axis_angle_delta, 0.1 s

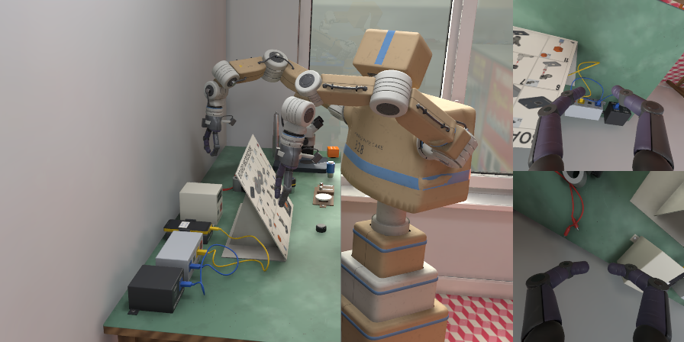R 490 -438 173, 11 0 -99, 0 100 0, 25, tips 0 -21 130, 0 21 130. L 500 157 231, 17 -4 -98, 26 97 0, 40, tips 0 28 146, 0 -28 147. Base. Camera 1122 1404 785, -38 -86 -33, -92 40 1

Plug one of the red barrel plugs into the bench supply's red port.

right position: -0.2 -4.3 -4.3; rotation: -0.02 -0.07 -1.00 14.0; gripper: 2.5; thumb: 0.0 0.0 -0.1; index: 0.0 0.0 0.0
left position: 0.0 0.0 0.0; gripper: 4.0; thumb: 0.0 0.0 0.0; index: 0.0 0.0 0.0
base: 0.0 0.0 0.0
